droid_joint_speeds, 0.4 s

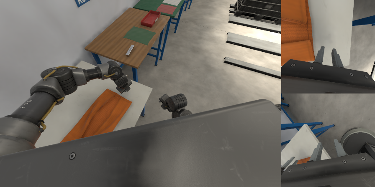R joints -14 18 -26 133 25 -94 -112, 340 -223 111, 35 5 -94, -82 -48 -33, 39. L joints 67 5 -98 78 -64 -31 11, 529 12 86, 24 -9 -97, 54 -82 21, 25. Torso joints 890. Base. Head -12 62. Camera 113 -14 767, 46 -10 -88, -21 -98 0

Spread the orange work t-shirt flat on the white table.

[0.00, 0.00, 0.00, 0.00, 0.01, 0.00, -0.01, 0.64, 0.04, 0.17, 0.07, -0.46, -0.12, 0.47, -0.24, 0.70, 0.000, 0.000, 0.000, 0.000, 0.00, 0.00]
